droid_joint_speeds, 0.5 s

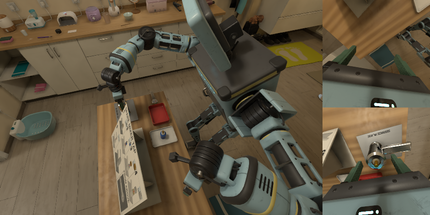R joints 132 22 -112 73 -72 80 45, 607 -157 141, -1 -1 -100, 2 -100 1, 82. L joints 146 77 -98 123 106 -103 -4, 382 371 239, 0 0 -100, -78 -63 0, 110. Torso joints 396. Base. Camera 515 457 825, -15 -59 -80, -96 28 -3

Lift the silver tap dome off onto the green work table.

[-0.06, 0.01, -0.02, 0.02, -0.04, -0.07, 0.02, 0.60, 0.00, 0.00, 0.00, 0.00, 0.00, 0.00, 0.00, 0.00, 0.000, 0.000, 0.000, 0.000]
